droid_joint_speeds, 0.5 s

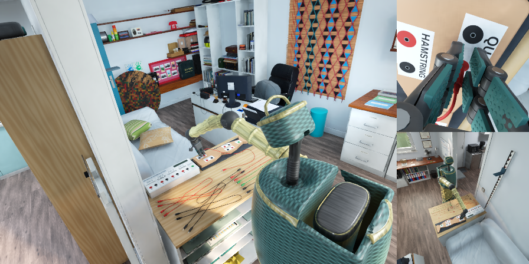R joints 111 2 3 54 -24 -62 112, 977 -300 892, -5 -30 -95, 99 -17 0, 11. Torso joints 649. Base. Camera -257 654 1954, 69 -54 -48, -66 -74 -13

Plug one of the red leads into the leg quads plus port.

[-0.05, -0.01, -0.01, -0.05, 0.01, -0.01, -0.01, 1.00, 0.000, 0.000, 0.000, 0.000]
